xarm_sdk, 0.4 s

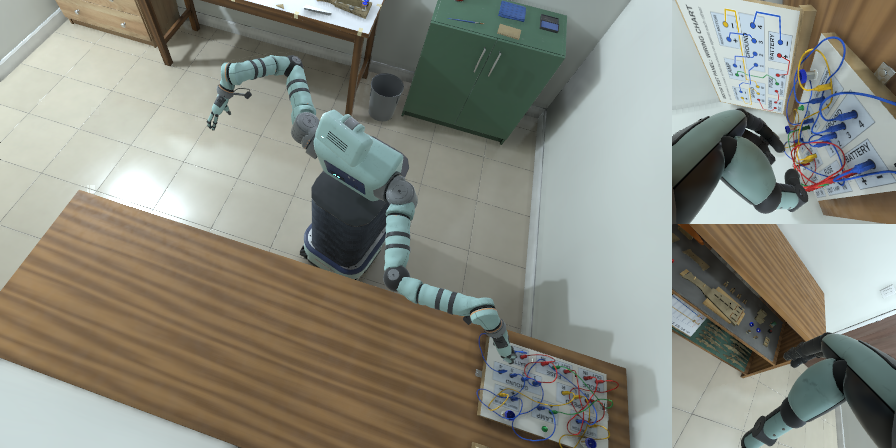R 244 -551 187, -1 -15 -99, 100 -1 -1, 81, tips 13 -10 103, 18 89 104, 3 90 105. L 370 800 164, -47 57 -67, -75 -66 -3, 13, tips 14 -21 91, 14 -58 92, 5 -36 62. Base. Camera 910 379 1384, -41 -21 -89, -57 82 7
right.set_servo_cartesian([244.3, -551.1, 187.4, -179.3, 8.6, 89.5])
right.set_gripper_position(850)
right.move_thumb(12.6, -10.4, 103.3)
right.move_index(17.8, 89.0, 104.3)
right.move_middle(3.4, 89.6, 105.3)
left.set_servo_cartesian([370.2, 800.3, 164.0, -177.6, 47.8, -47.1])
left.set_gripper_position(141)
left.move_thumb(13.9, -21.1, 90.5)
left.move_index(14.1, -57.8, 91.8)
left.move_middle(5.4, -36.3, 62.3)
base.move(0.0, 0.0, 0.0)

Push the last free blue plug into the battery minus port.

right.set_servo_cartesian([244.5, -551.5, 187.0, -179.3, 8.5, 89.5])
left.set_servo_cartesian([402.7, 762.0, 205.5, -177.7, 47.9, -47.1])
left.set_gripper_position(140)
left.move_thumb(14.0, -21.2, 90.5)
left.move_index(14.0, -58.5, 91.6)
left.move_middle(5.4, -36.3, 62.6)
base.move(-0.1, 0.2, 0.0)
